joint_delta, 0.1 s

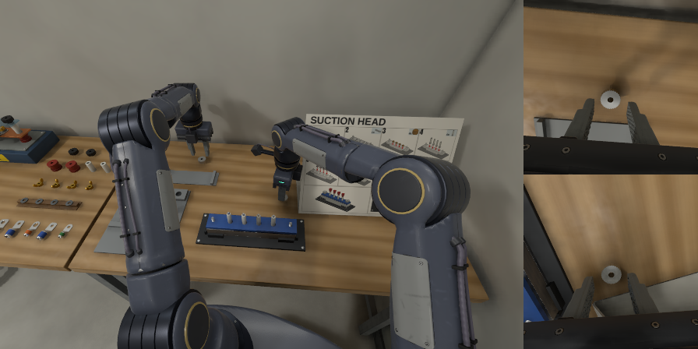R joints -33 63 10 62 -26 70 -44, 502 130 46, 1 0 -100, 100 8 1, 43. L joints 19 45 -8 56 -13 71 -5, 564 464 47, 0 0 -100, 28 -96 0, 42. Torso joints 446. Base. Camera 47 30 632, 63 24 -74, 36 -93 0

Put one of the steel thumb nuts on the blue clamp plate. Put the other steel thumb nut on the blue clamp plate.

R504514496509496477504500 L505512499514500474501500
